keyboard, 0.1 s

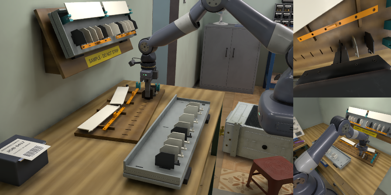R 13 426 1214, 1 100 0, 22 0 98, 1. Base. Camera 467, 1 34 94, 100 -2 0

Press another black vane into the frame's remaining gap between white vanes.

> r15 s1 x1
